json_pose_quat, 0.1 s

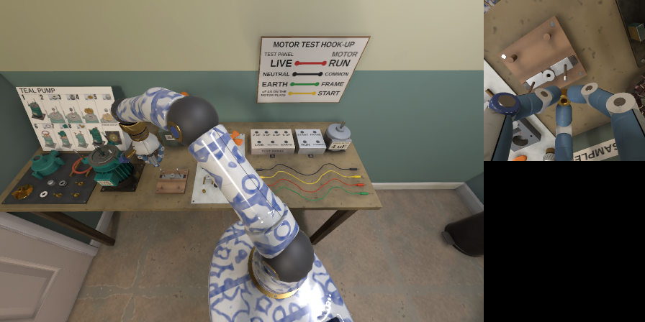R 559 281 932, 0 0 -100, 99 16 0, 9, tips 0 -13 146, 11 6 145, -11 6 146. Camera 9 125 1550, 56 -21 -80, -36 -93 0
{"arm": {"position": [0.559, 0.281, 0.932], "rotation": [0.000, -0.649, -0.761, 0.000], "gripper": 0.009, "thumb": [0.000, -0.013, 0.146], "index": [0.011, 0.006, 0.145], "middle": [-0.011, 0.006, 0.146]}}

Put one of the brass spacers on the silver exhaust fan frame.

{"arm": {"position": [0.560, 0.281, 0.923], "gripper": 0.000, "thumb": [0.000, -0.006, 0.143], "index": [0.004, 0.000, 0.141], "middle": [-0.004, 0.001, 0.142]}}
